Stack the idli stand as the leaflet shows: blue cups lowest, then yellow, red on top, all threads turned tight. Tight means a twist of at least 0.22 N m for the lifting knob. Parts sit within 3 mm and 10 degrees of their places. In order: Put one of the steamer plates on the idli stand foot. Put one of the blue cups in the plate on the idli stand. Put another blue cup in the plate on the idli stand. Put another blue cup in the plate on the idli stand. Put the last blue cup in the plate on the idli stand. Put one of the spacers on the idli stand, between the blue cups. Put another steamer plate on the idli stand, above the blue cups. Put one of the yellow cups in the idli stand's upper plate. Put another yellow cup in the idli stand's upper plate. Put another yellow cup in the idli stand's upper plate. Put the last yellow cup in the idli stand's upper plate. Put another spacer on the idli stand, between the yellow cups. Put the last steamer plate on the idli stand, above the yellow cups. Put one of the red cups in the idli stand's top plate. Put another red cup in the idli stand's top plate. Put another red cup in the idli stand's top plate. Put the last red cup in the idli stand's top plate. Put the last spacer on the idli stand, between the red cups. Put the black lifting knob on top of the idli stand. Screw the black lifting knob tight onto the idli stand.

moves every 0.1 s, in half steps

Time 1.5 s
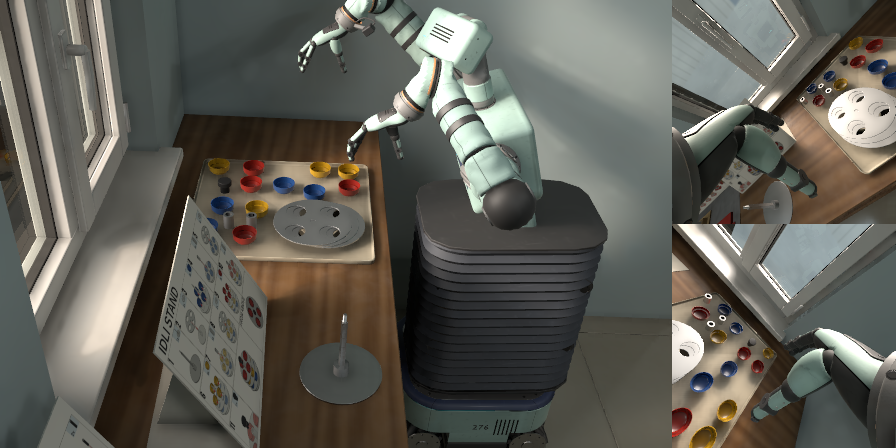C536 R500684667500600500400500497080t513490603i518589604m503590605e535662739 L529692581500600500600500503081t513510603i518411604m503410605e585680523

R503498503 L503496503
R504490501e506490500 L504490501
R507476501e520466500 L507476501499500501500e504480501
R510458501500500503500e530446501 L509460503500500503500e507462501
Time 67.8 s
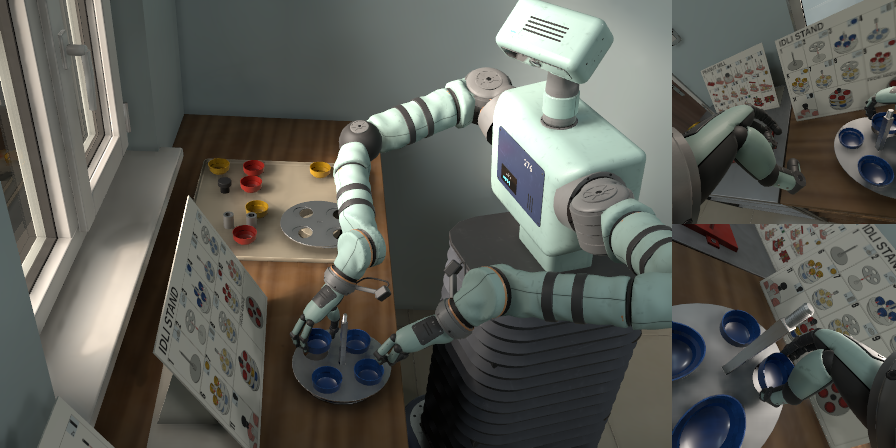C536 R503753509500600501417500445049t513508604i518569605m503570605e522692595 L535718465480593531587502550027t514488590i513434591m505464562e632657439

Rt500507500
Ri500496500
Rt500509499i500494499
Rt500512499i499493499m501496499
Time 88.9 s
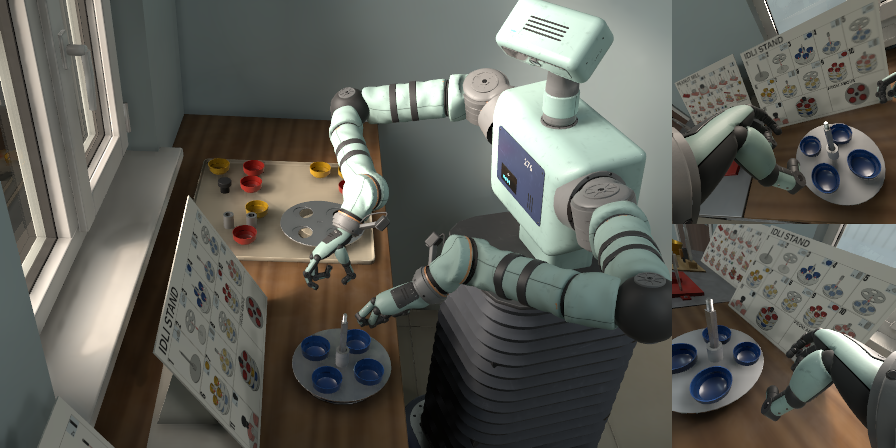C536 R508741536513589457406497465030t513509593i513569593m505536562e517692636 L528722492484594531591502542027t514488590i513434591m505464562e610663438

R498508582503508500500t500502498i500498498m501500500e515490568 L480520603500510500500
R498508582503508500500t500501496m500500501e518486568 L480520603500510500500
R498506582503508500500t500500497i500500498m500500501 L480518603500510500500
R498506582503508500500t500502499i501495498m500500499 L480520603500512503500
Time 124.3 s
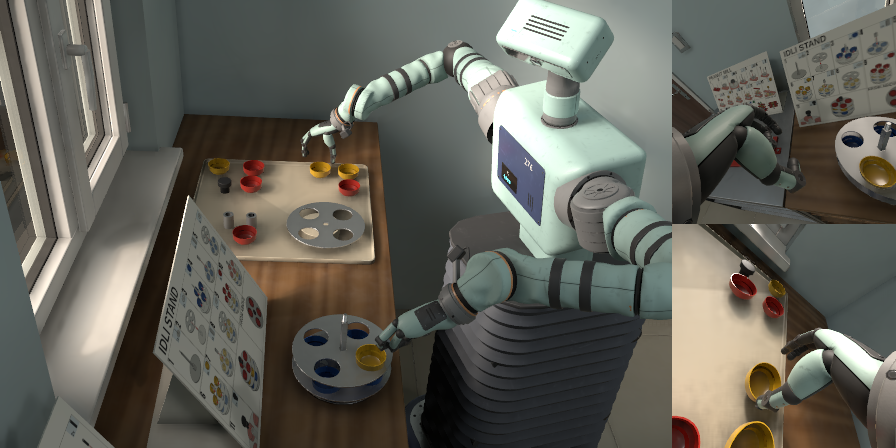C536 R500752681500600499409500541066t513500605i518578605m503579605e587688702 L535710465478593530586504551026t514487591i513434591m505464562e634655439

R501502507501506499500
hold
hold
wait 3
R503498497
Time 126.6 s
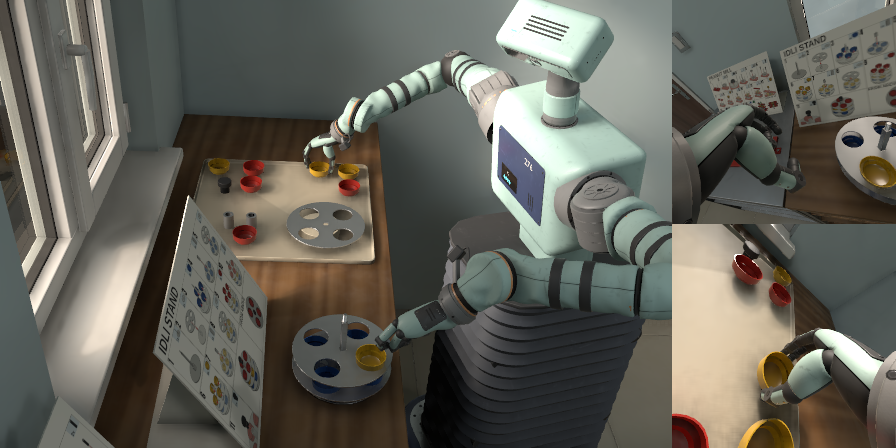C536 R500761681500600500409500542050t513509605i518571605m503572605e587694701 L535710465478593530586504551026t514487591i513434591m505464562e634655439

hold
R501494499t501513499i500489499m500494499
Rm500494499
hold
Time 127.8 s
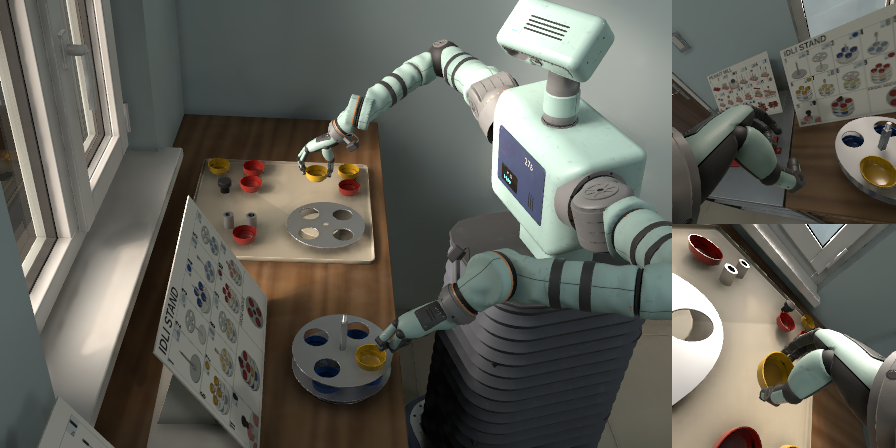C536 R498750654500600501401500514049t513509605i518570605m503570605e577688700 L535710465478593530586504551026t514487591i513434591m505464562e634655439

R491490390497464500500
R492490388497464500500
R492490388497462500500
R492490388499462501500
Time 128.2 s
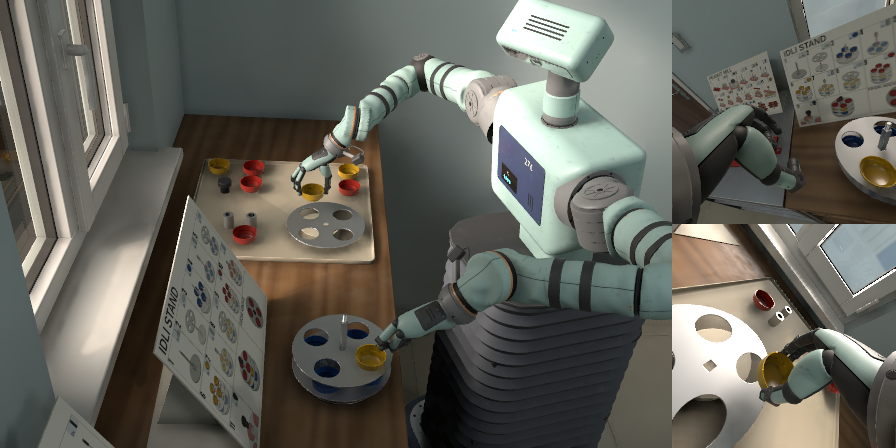C536 R497748630500600500401500486049t513509605i518570605m503570605e565695695 L535710465478593530586504551026t514487591i513434591m505464562e634655439

R491490387499462501500
R491490387499462499500
R491490387499462499500
R492490388499462501500
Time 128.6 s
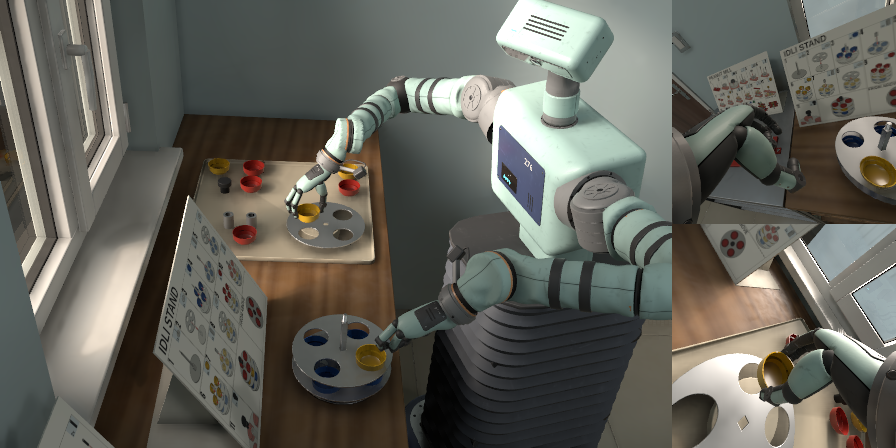C536 R495747606500600501409500459049t513509605i518570605m503570605e551706683 L535710465479593530586504551026t514487591i513434591m505464562e634655439

R492490388499464501500t499513499m501496500
R491490387497464500500
R492490388497462500500
R492490388499462501500e448524416
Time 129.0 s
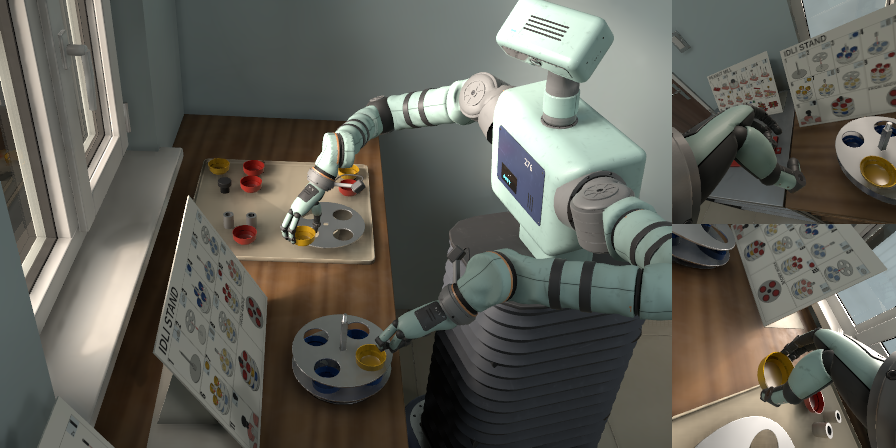C536 R493746581500600500423500436049t512509605i518570605m504571605e538712667 L535710465478593530586504551026t514487591i513434591m505464562e634655440

R491490390499462501500e451520410
R491490390500464500500e454512407
R492490388499464501500t502512499
R492490388497462500500
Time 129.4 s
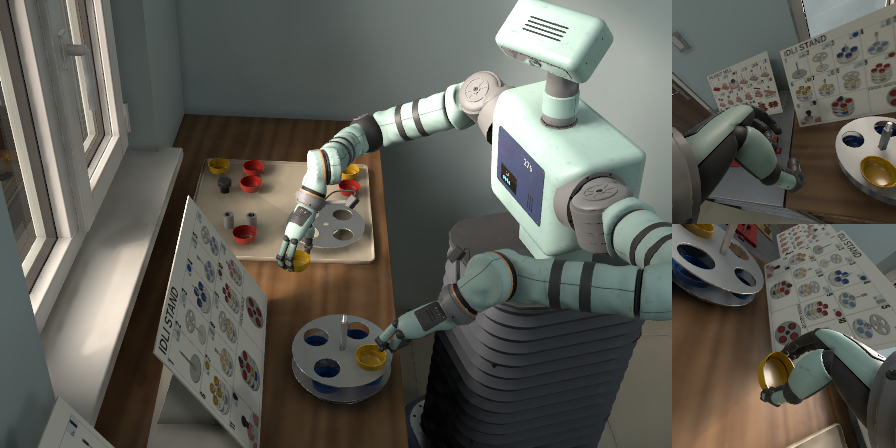C536 R491744557500600501444501417049t512509605i518570605m504571605e528715647 L535710465478593530586504551026t514487591i513434591m505464562e634655440

R492490388497462500500
R491490390499464501500
R492490391499464501500
R493490390499464501500
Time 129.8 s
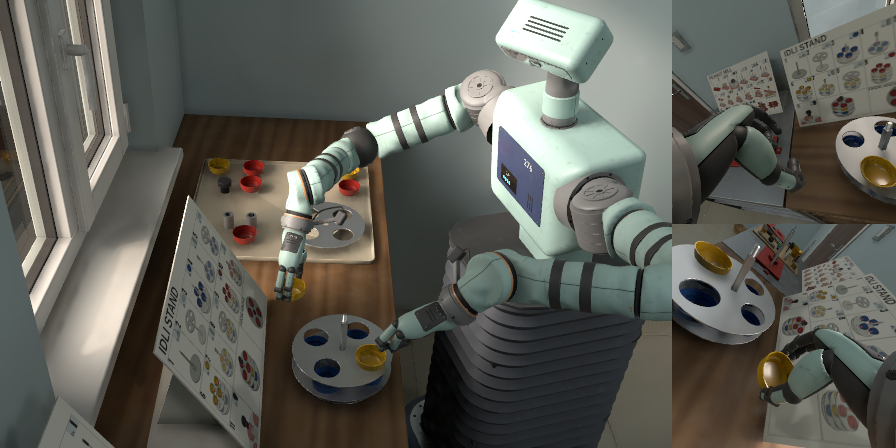C536 R489743532501600501470501405049t513508605i518570605m504570605e523712624 L535710465478593530586504551026t514487591i513434591m505464562e634655440

R492490388499464501500
R496490390499464501500
R505490392497466503500
R523490399497470503500
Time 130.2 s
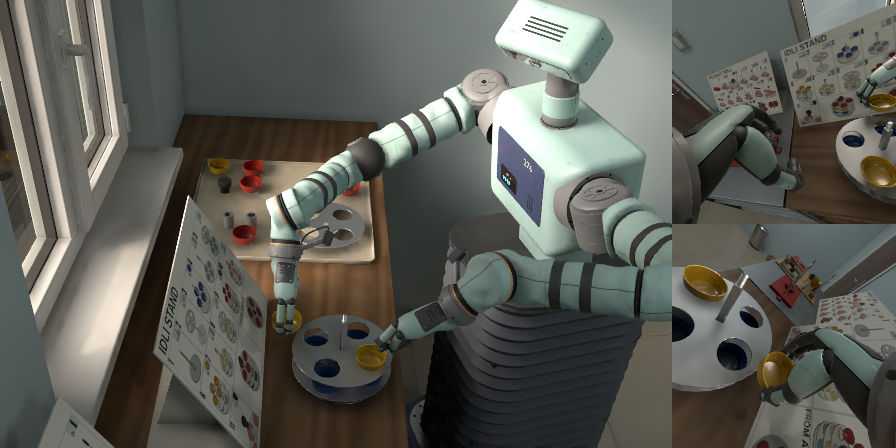C536 R489742508501600500496500400049t513508605i518570605m504570605e525703597 L535710465478593530586504551026t514487591i513434591m505464562e634655440

R543492411499476501500
R567496426499488501500
R583500441
R575508458
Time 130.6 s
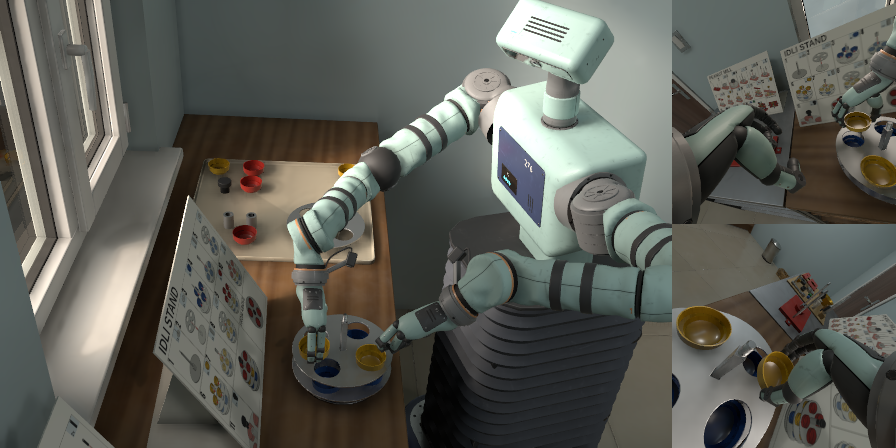C536 R502742494500600500504500400049t513508605i518570605m504570605e532700582 L535710465478593530586504551026t514487591i513434591m505464562e634655440

R554514474
R530510487
Re501494496
hold
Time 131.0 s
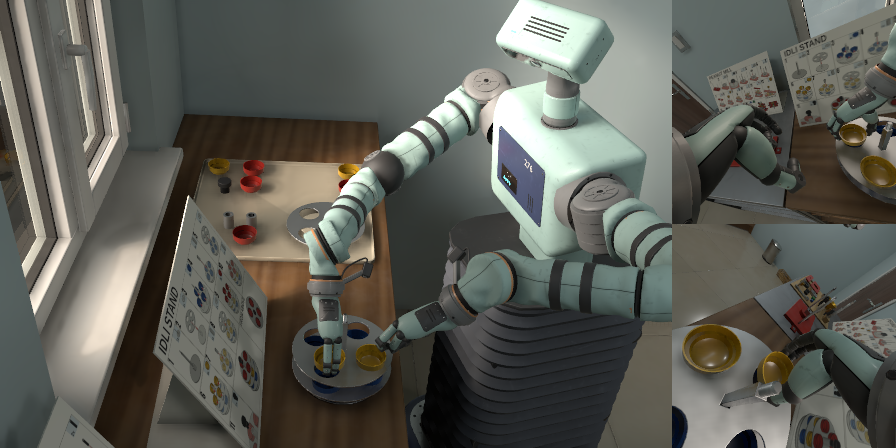C536 R509744490500600500504500400049t513508605i518570605m504570605e534701581 L535710465478593530586504551026t514487591i513434591m505464562e634655440

R501496504
hold
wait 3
R503496506
hold
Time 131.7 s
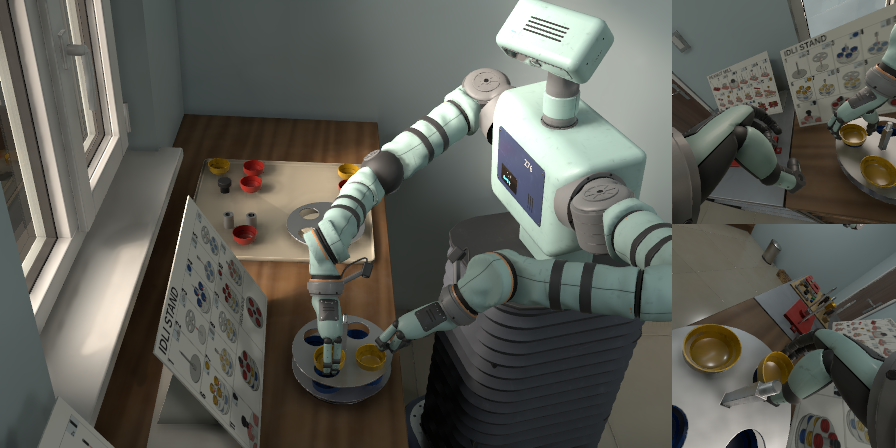C536 R509744490500600500504500400049t513508605i518570605m504570605e533701581 L535710465478593530586504551026t514487591i513434591m505464562e634655440

R503496506
hold
R501496504
hold
R500500503500498503500
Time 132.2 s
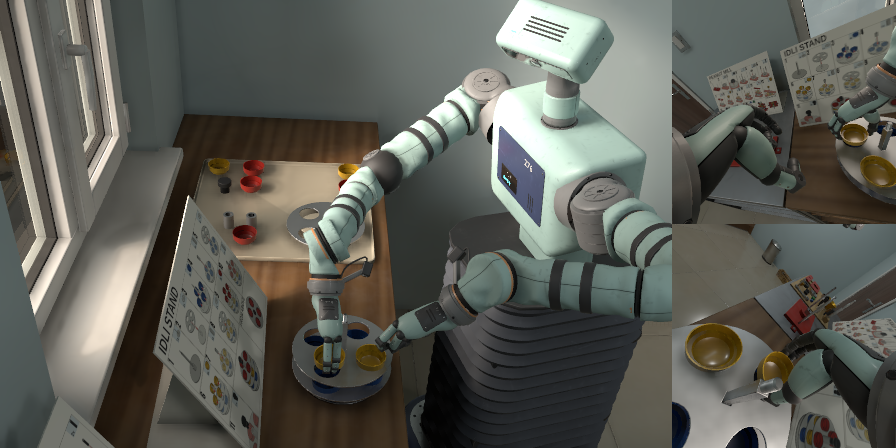C536 R509744490500600500504500400049t513508605i518570605m504570605e533701581 L535710465478593530586504551026t514487591i513434591m505464562e634655440

R499508501500498506500
R499514501500500506500
R500514503
R503510503t500506500i500496500m500498500
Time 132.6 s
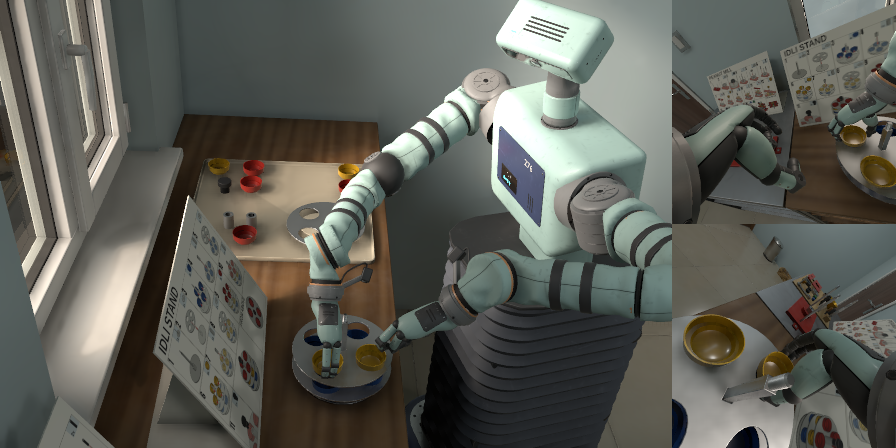C536 R508747490497600500504500400049t513508605i518570605m504570605e534702581 L535710465478593530586504551026t514487591i513434591m505464562e634655440

R503504503t501500500i500499500m500499500
R501500504t500499500i500501500m500501500
Rt500499500i500502500m500502500
Rt500498500i500503500m500503500
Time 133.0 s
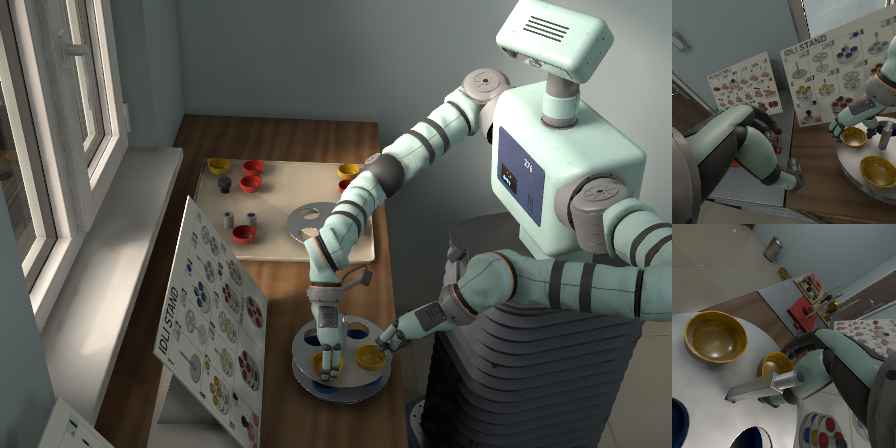C536 R508749490497600500504500400052t514506605i518571605m504571605e534703581 L535710465478593530586504551026t514487591i513434591m505464562e634655440

Rt500498500i500503500m500503500
R503486503t500495500i500505500m500505500
R503470503t499496500e493482499
R503470503
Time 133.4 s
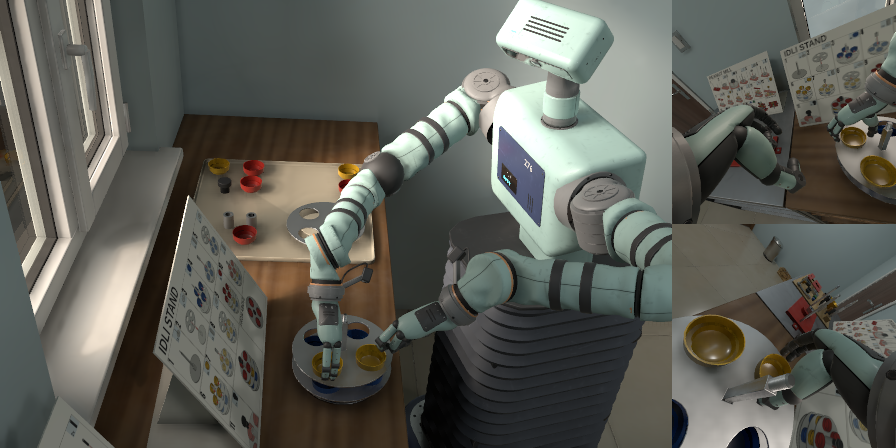C536 R508746490497600500504500400060t513503605i518576605m504576605e533701581 L535710465478593530586504551026t514487591i513434591m505464562e634655440

R503482503
hold
hold
hold
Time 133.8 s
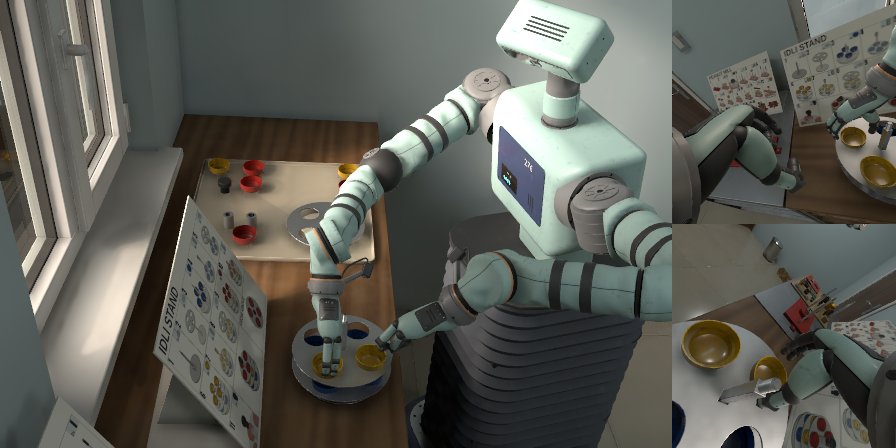C536 R508744490497600500504500400063t513502605i518577605m504577605e533700581 L535710465478593530586504551026t514487591i513434591m505464562e634655440

R497476514500502500500t500498500i500502500m500502500
R492456528499508501500
R482460552497520500500
R475474577494530497500
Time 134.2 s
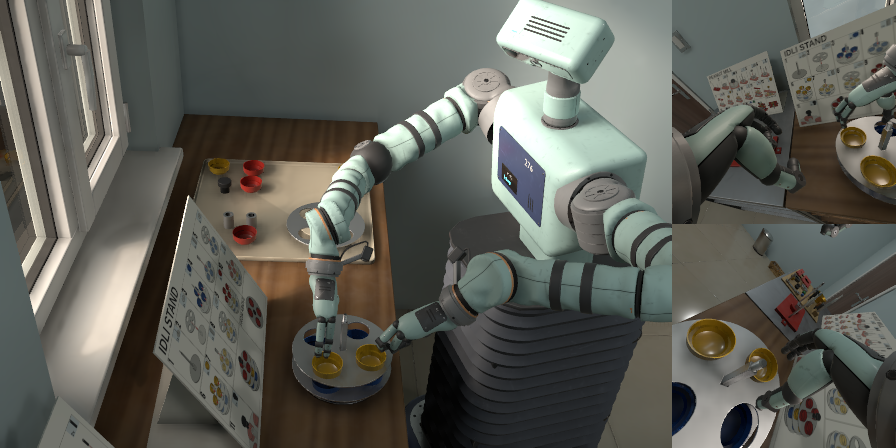C536 R505737498496600499493499400066t513500605i518579605m504579605e528700589 L535710465478593530586504551026t514487591i513434591m505464562e634655440

R468488592493534496500
R464498602494534497500
R463504604494534497500
R464506602494536497500
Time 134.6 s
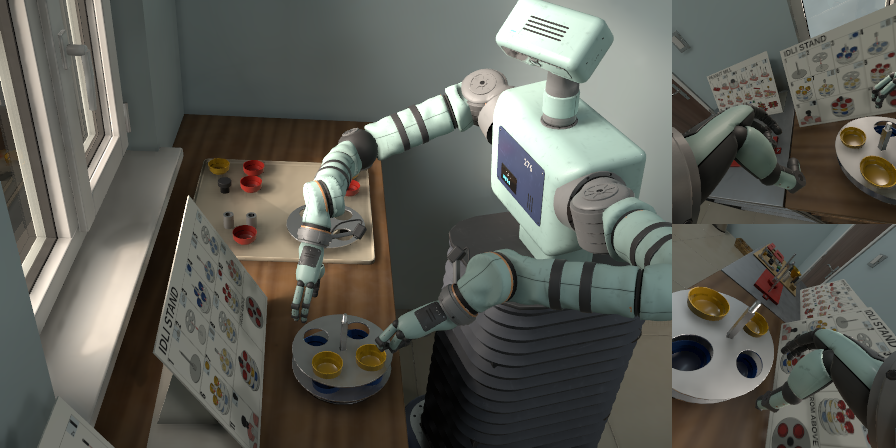C536 R497737519497600494468493406066t513499605i518579605m504579605e522706612 L535710465478593530586504551026t514487591i513434591m505464562e634655440

R464506602494538497500
R464506602496536496500
R463508604496536496500
R463506604494538497500
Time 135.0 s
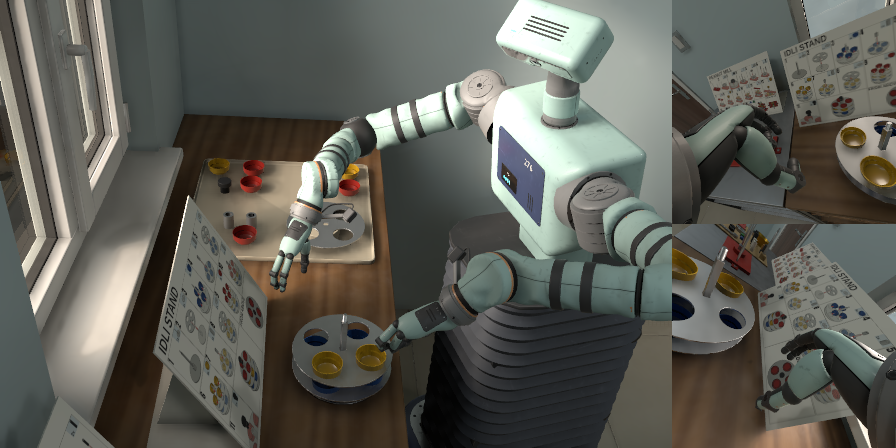C536 R488739541497599490442491419066t513499605i518579605m504579605e522709632 L535710465478593530586504551026t514487591i513434591m505464562e634655440

R464506602494538497500
R464506599494536497500
R463504601494536497500
R466506601494536497500
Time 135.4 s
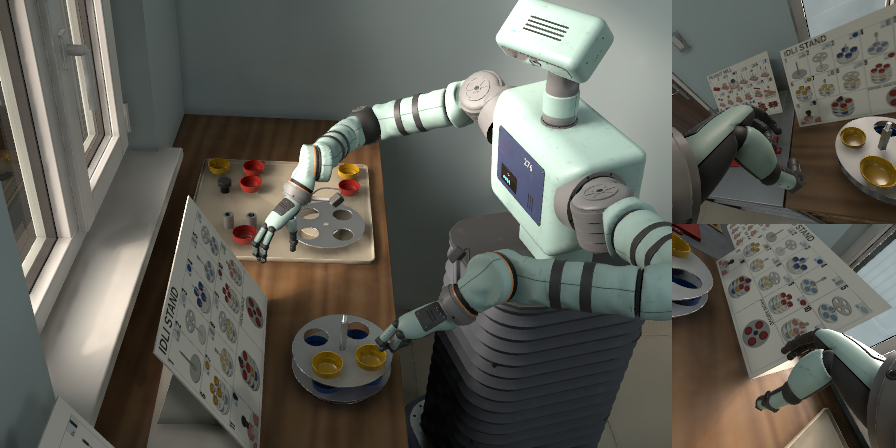C536 R480740559496599487424489436066t513499605i518579605m504579605e527711649 L535710465478593530586504551026t514487591i513434591m505464562e634655440

R466506601494536497500
R464506599494536497500
R463504601494536500500
R464504599494538500500
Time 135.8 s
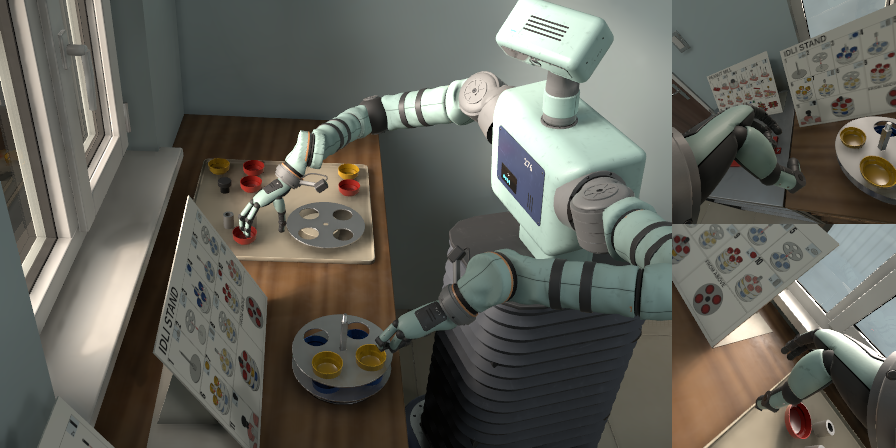C536 R472742581494598483409488460066t513499605i518579605m504579605e533710662 L535710465478593530586504551026t514487591i513434591m505464562e634655440

R464506599494538497500
R464506599494536497500
R464504599496536499500
R466504601496536499500
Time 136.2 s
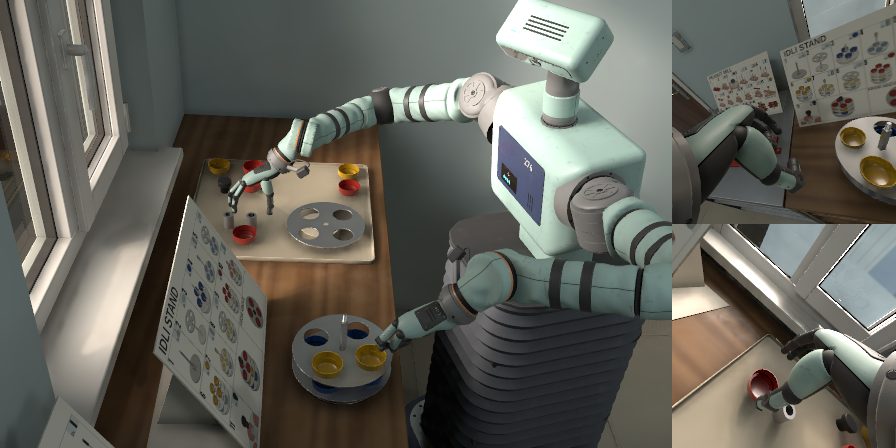C536 R462744606490598480401488491066t513499605i518579605m504579605e539708671 L535710465478593530586504551026t514487591i513434591m505464562e634655440

R467504599493536499500
R466506598493538499500
R464506599496538499500
R464504599496536499500
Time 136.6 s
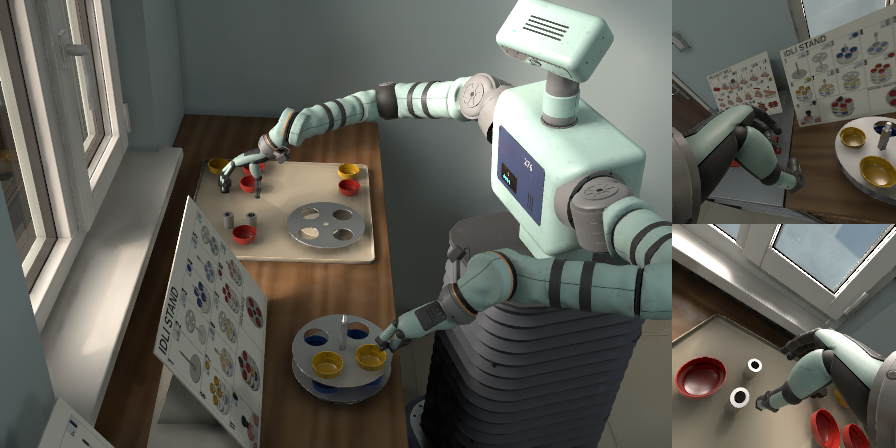C536 R453746627486597478402491519066t513499605i518579605m504579605e543707676 L535710465478593530586504551026t514487591i513434591m505464562e634655440

R466504598496536499500
R466506598496538499500
R466504598493538499500e491492497
R466504598493536499500
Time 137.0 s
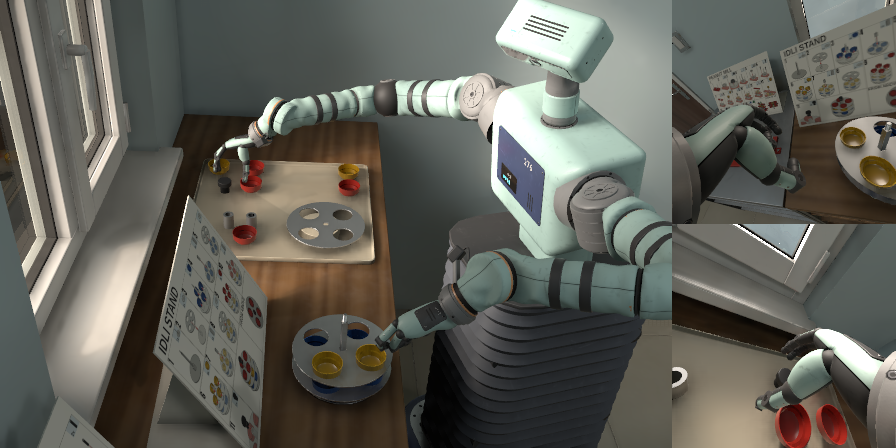C536 R444747649482596478411494546066t513499605i518579605m504579605e543705677 L535710465478593530586504551026t514487591i513434591m505464562e634655440

R466504598496536499500
R466504598496536499500
R464506596496534499500
R465510592497530500500
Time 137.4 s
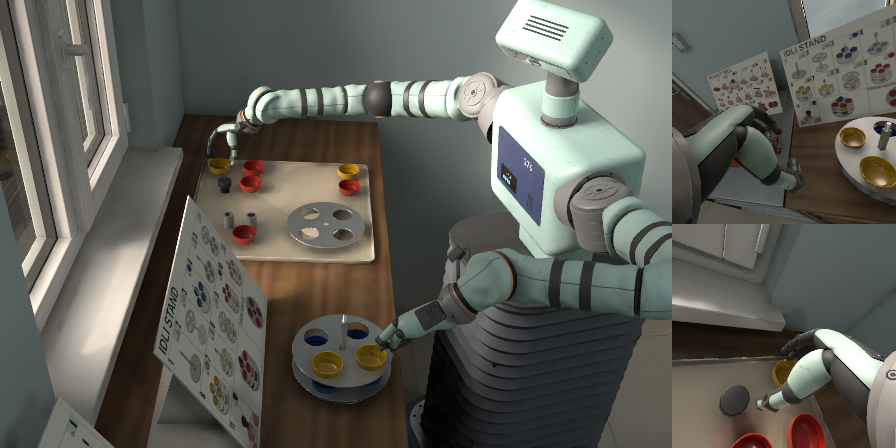C536 R436749671478595478426498567066t513500605i518579605m504579605e538704673 L535710465478593530586504551026t514487591i513434591m505464562e634655440

R472514574499528499500
R482516550499526499500
R492510523500516500500
hold
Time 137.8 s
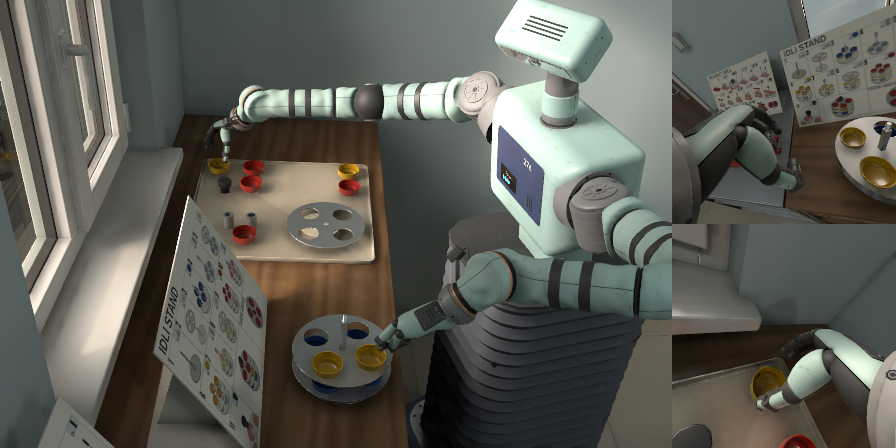C536 R432753680476595480437501577066t513500605i518579605m504579605e532703665 L535710465478593530586504551026t514487591i513434591m505464562e634655440

hold
hold
hold
hold
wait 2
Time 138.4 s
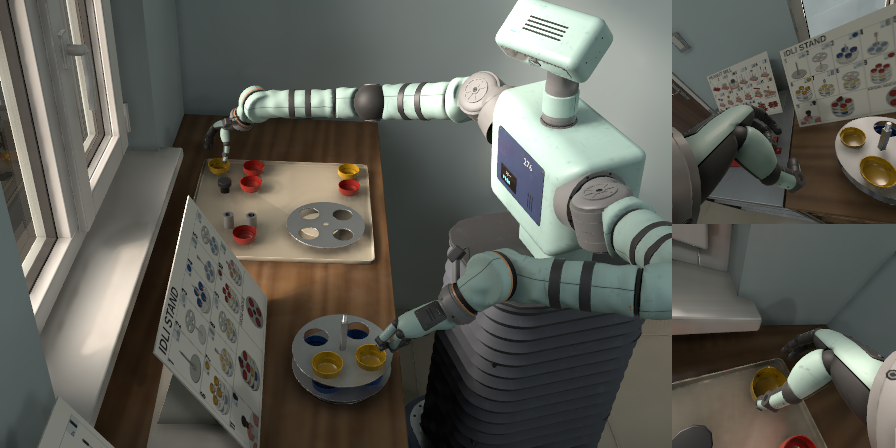C536 R432753680476595481437500577066t513500605i518579605m504579605e531703665 L535710465478593530586504551026t514487591i513434591m505464562e634655440

R504496496
hold
hold
hold
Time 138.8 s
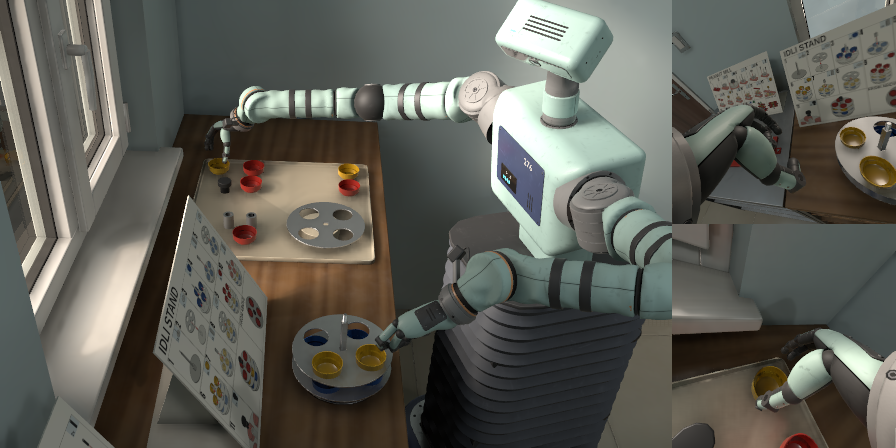C536 R432753680476595481437500577066t513500605i518579605m504579605e532703665 L535710465478593530586504551026t514487591i513434591m505464562e634655440

R507514499
R510532498499500501500
R508534500
R506530500t500501500i500496500m500497500
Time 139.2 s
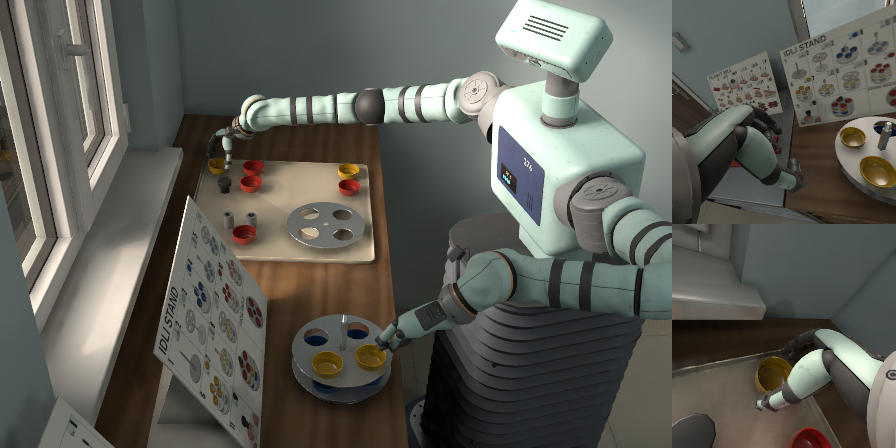C536 R433759680476595480437500577066t513500605i518579605m504579605e532706664 L535710465478593530586504551026t514487591i513434591m505464562e634655440

R503518500t500507500i500494500m500495500
R503504500t500510500
Ri500494500m500495500
Rt500503500i500495500m500495500
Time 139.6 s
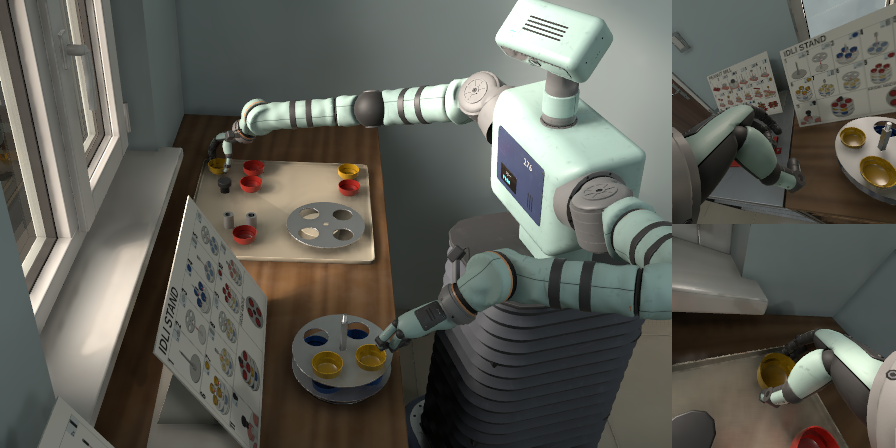C536 R433761679476595480437500577052t513508605i518572605m504573605e532706663 L535710465478593530586504551026t514487591i513434591m505464562e634655440

Rt500499500i500499500m500498500
Rt500503500i500497500
R503492500t501510499i500494500m500499499
R503488500t501515499i499492500m500497499
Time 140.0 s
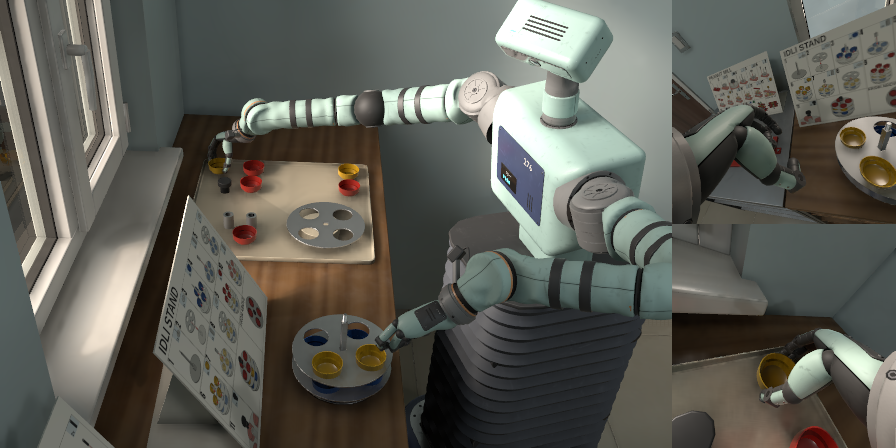C536 R433761680476595480437500577051t513507605i518571605m504572605e532706663 L535710465478593530586504551026t514487591i513434591m505464562e634655440

Rt501513499
Rt500514498i499489499m500494499
Ri500489499
hold
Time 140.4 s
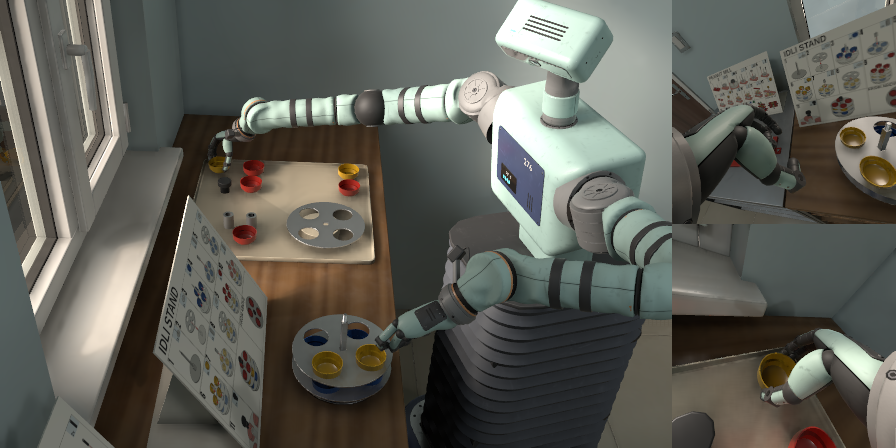C536 R433760680476595480437500577049t512509604i518570605m504571605e532706663 L535710465478593530586504551026t514487591i513434591m505464562e634655440

R504492499m500495500
R506470494t501513499i500491500
R510446487t501512499
R524436462500494500500i500492500m500496500
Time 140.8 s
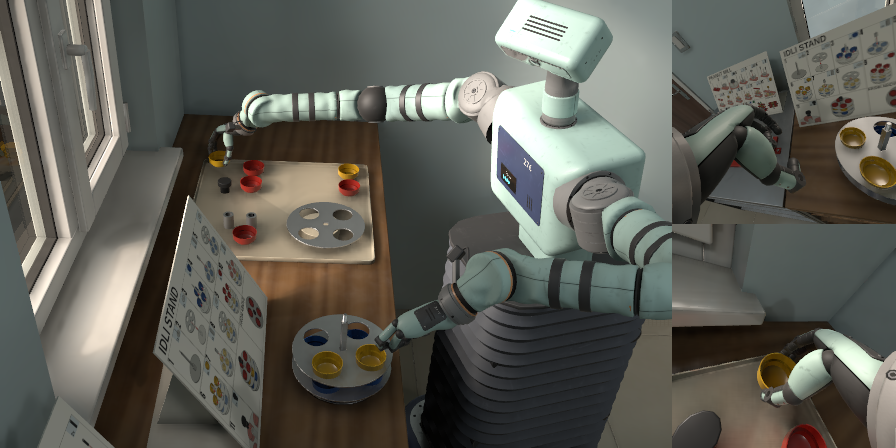C536 R434753677476595480436500577049t512508604i518570605m504571605e534705667 L535710465478593530586504551026t514487591i513434591m505464562e634655440

R536438435500488500500t501511499e534488548
R546458416499486499500
R551478405499484499500
R551488402499482499500
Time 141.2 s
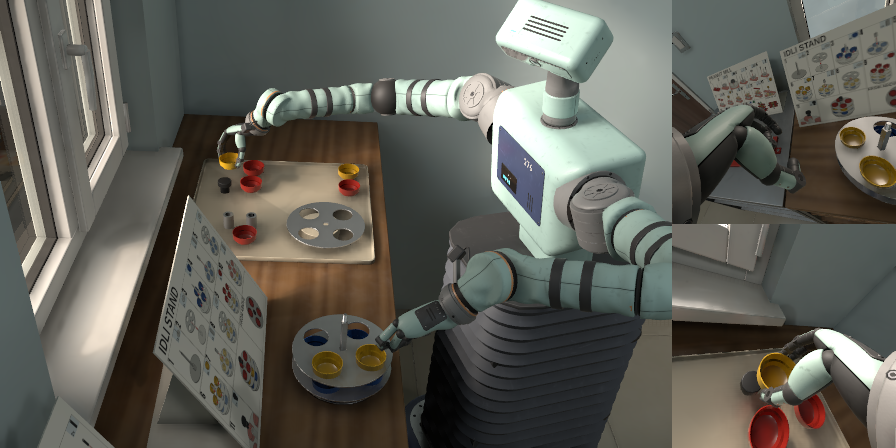C536 R444745658478595478428499570050t512508604i518570606m504571605e542704676 L535710465478593530586504551026t514487591i513434591m505464562e634655440

R551494402499484499500
R553494401499484499500
R554494402499482499500
R554496402499484499500
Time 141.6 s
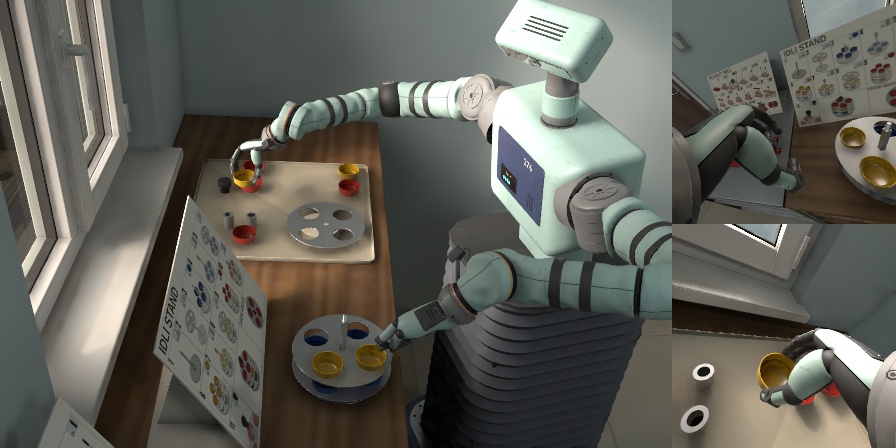C536 R456745637480595476421499561050t512508604i518570606m504571605e545707678 L535710465478593530586504551026t514487591i513434591m505464562e634655440

R553496401499484499500e493512487
R551494399499484499500
R551494402499484499500
R551494402499482499500
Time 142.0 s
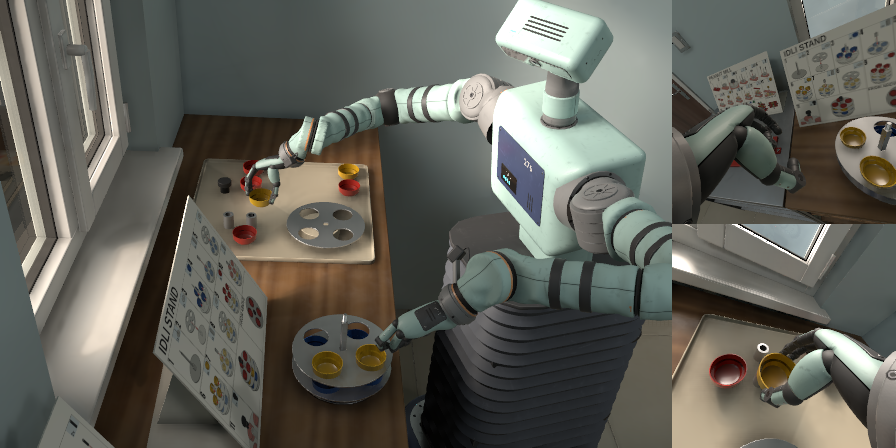C536 R468744616484595473414499551050t512508604i518570606m504571605e543710674 L535710465478593530586504551026t514487591i513434591m505464562e634655440

R553494401499482499500
R553494401499484499500
R551494402500484500500
R551494405500484500500
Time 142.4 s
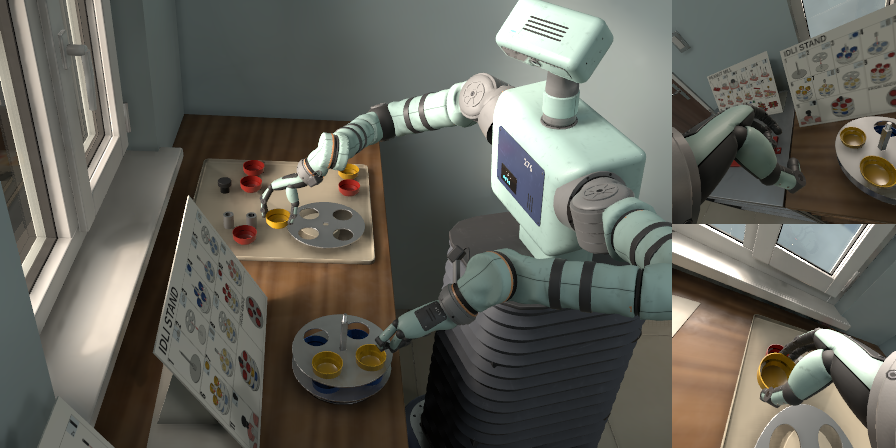C536 R479744594487595472408499540050t513508604i518570606m504571605e539716665 L535710465478593530586504551026t514487591i513434591m505464562e634655440

R553494403499484499500e477522444
R553494403499484499500e477520438
R551494405500484500500e478522431
R551494405500484500500e482522427
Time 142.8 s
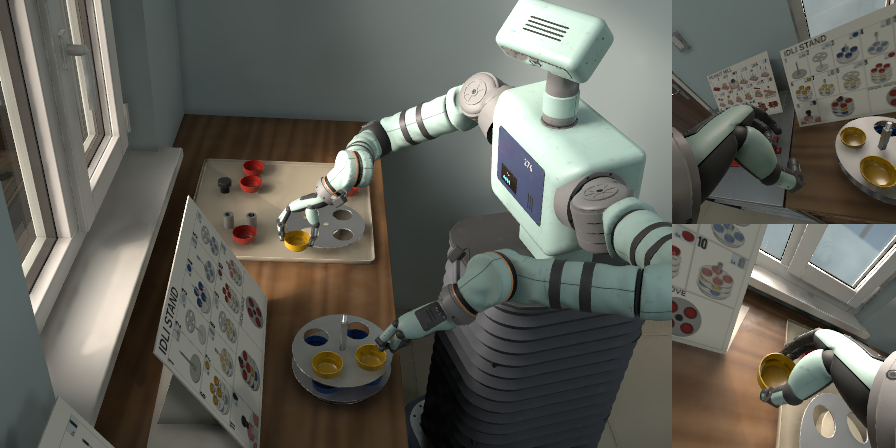C536 R491743573491595471404499529050t513508604i518570606m504571605e535721652 L535710465478593530586504551026t514487591i513434591m505464562e634655440

R550494403499484499500e484518422
R550492403499484499500e487514420
R551494405499484501500e491512418
R553494406499484501500e494510418
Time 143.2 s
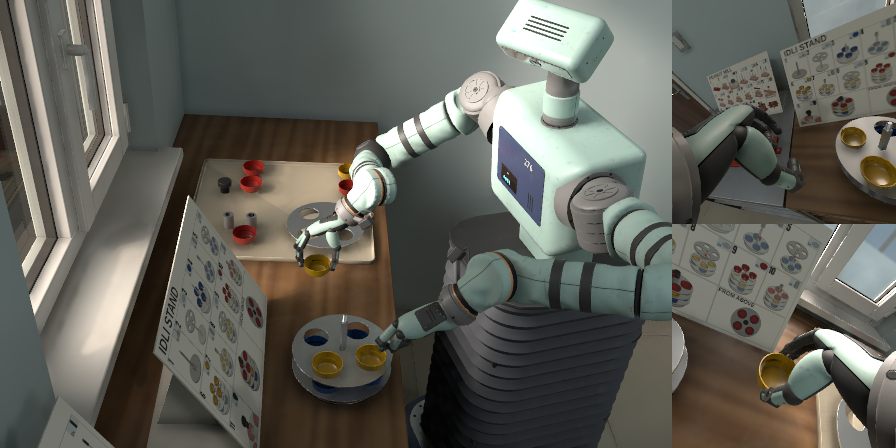C536 R503742551494595470401499517050t513508604i518570606m504571605e532725634 L535710465478593530586504551026t514487591i513434591m505464562e634655440

R553494406499484499500e498504417
R551494405499484499500e499500415
R551492405499484501500e504494417
R553496406500486500500e506492417
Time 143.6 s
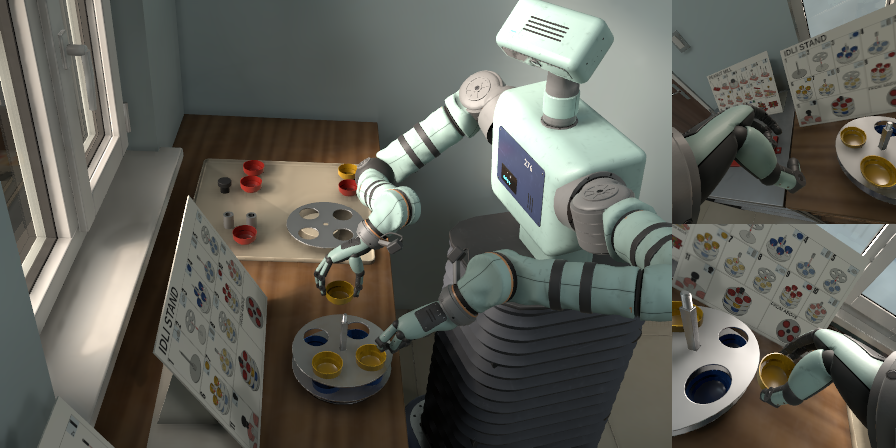C536 R514742530498595470400499505050t513508604i518570606m504571605e533726615 L535710465478593530586504551026t514487591i513434591m505464562e634655440

R549498410499488499500e509488422
R539506429497488500500e509488442
R529512450497490500500t502512499i499492499e504490465
R515508476497494500500e501494484
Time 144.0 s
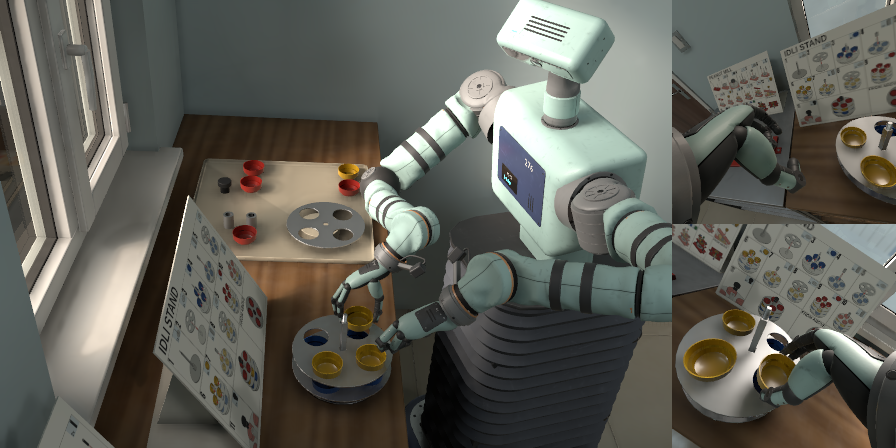C536 R523744515500595469400500498050t513508604i518570605m504571605e535723601 L535711465478593530586504551026t514487591i513434591m505464562e634655440

hold
hold
Rt500511499
Rt500510500i500493500
hold
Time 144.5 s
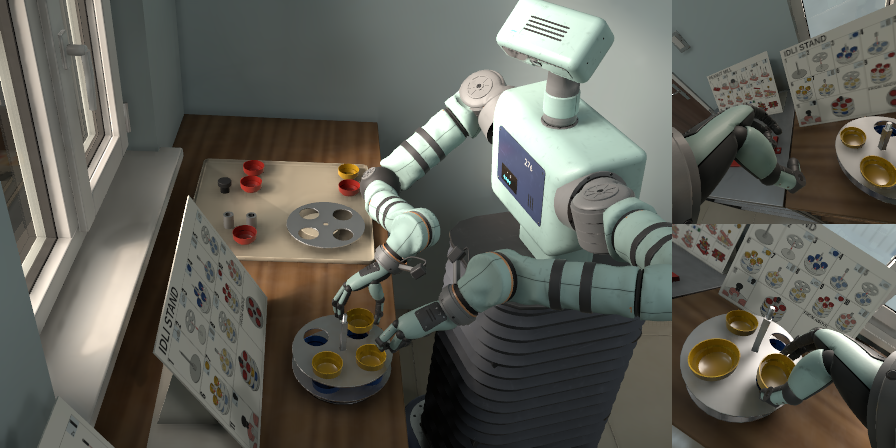C536 R522744515501595468400500497050t513508604i517570605m503571605e535723601 L535710465478593530586504551026t514487591i513434591m505464562e634655440

hold
Rt500513499i500492499
Rt500515498i500491499m500496499
hold
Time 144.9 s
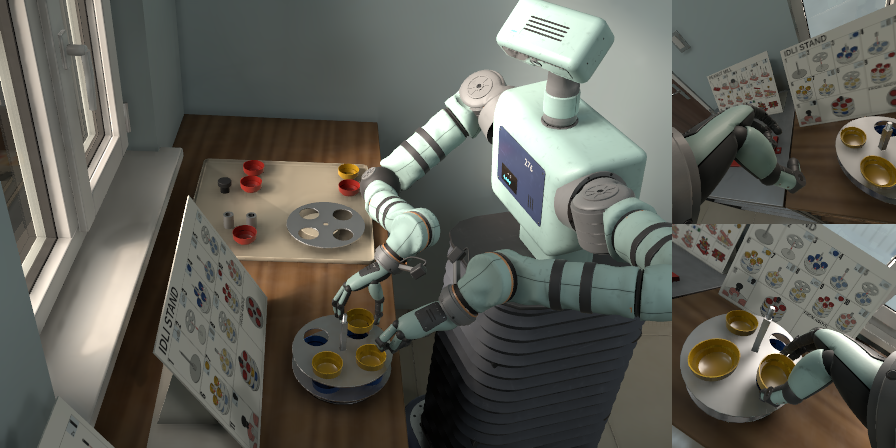C536 R522744515501595468400500497049t513508605i518570605m503571605e535723601 L535710465478593530586504551026t514487591i513434591m505464562e634655440

R501498504
R500498506t500513499
hold
Rt500511500i500492500
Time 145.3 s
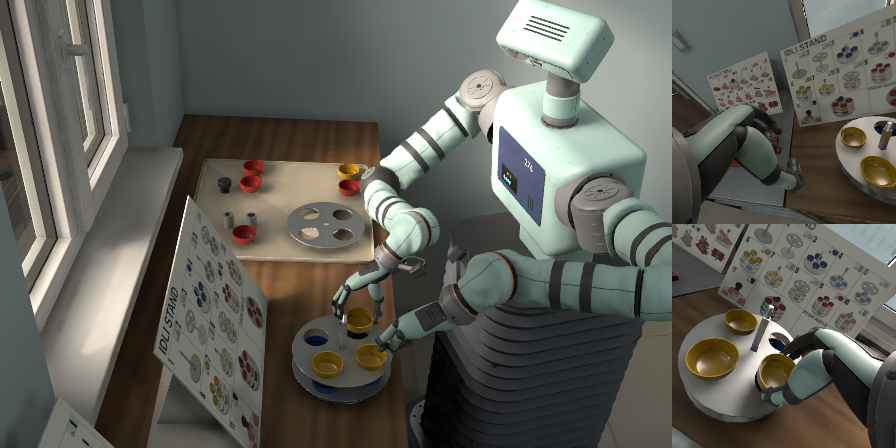C536 R522744516501595468400500497049t513508604i518570605m503571605e535723602 L535710465478593530586504551026t514487591i513434591m505464562e634655440

R503496503m500497500
hold
R501500501t501515498i499491499m500496499
R499508499501500501500m500495499
